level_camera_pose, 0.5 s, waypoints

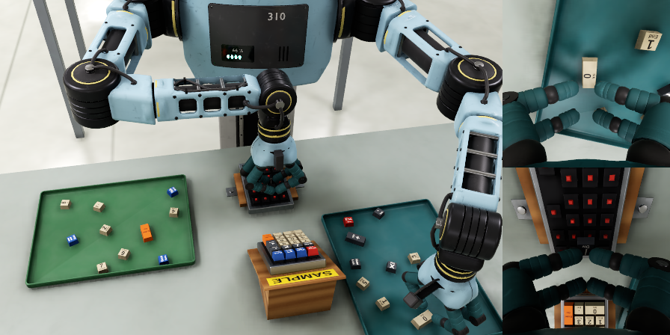R 46 738 691, 1 99 -13, 99 1 17, 5, tips 19 -11 110, 19 11 109, -19 8 107, -19 -7 107. L 310 759 439, 6 100 3, -53 0 85, 14, tips 19 15 108, 19 -15 109, -19 -15 109, -19 15 109. Base. Camera 781, 0 70 72, 100 0 0
R511685423501599487599501517005t500500500i500500500m500500500r500500500 L578690360506600503447500585014t500500500i500500500m500500500r500500500 B500500500

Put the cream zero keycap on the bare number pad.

R512685423502599487599500517000t500502499i500495497 L577689360505600504447500585014
